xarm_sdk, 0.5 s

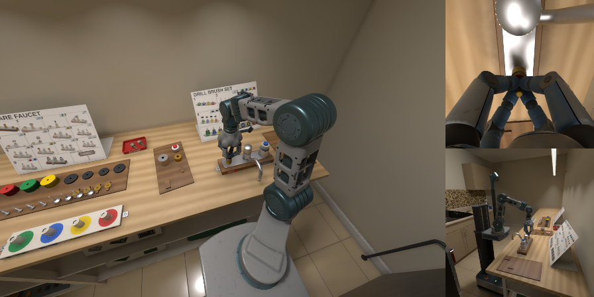R 487 -27 108, 0 0 -100, -72 70 0, 4, tips 0 -13 157, 12 0 157, 0 11 157, -12 0 157. Base. Head -16 47. Camera 17 141 684, 65 -19 -73, -28 -96 0
arm.set_servo_cartesian([486.6, -27.3, 107.7, -180.0, 0.0, -134.2])
arm.set_gripper_position(23)
arm.move_thumb(0.0, -12.6, 157.1)
arm.move_index(11.6, 0.0, 157.0)
arm.move_middle(0.0, 10.8, 157.4)
arm.move_ring(-12.2, 0.0, 156.7)
base.move(0.0, 0.0, 0.0)
head.move(-16.0, 47.1)

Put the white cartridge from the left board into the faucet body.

arm.set_servo_cartesian([486.1, -26.7, 101.7, -179.9, 0.1, -135.2])
arm.set_gripper_position(0)
arm.move_thumb(0.0, -9.5, 155.7)
arm.move_index(8.6, 0.0, 155.9)
arm.move_middle(0.0, 5.7, 155.3)
arm.move_ring(-9.2, 0.0, 155.6)
head.move(-15.9, 47.0)
